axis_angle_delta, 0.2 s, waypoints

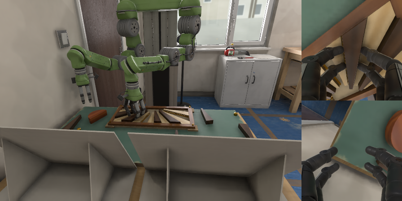R 420 -398 94, 0 0 -100, 85 52 0, 51, tips 19 -34 146, 18 34 146, -18 34 147, -18 -34 147. L 521 -87 53, 0 0 -100, -59 -81 0, 30, tips 18 23 146, 18 -23 146, -18 -19 146, -18 19 146. Base. Camera 1261 111 472, -90 -14 -41, -13 99 -4

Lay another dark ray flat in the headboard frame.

right position: 0.0 0.1 0.0; rotation: -0.76 -0.47 -0.46 0.1; gripper: 5.1; thumb: 0.0 0.0 0.0; index: 0.0 0.0 0.0; middle: 0.0 0.0 0.0; ring: 0.0 0.0 0.0
left position: 0.1 0.0 1.4; rotation: -0.18 0.24 0.95 0.6; gripper: 4.3; thumb: 0.0 0.9 0.0; index: 0.0 -0.9 0.0; middle: 0.0 -1.3 0.0; ring: 0.0 1.2 0.0
base: 0.0 0.0 0.0
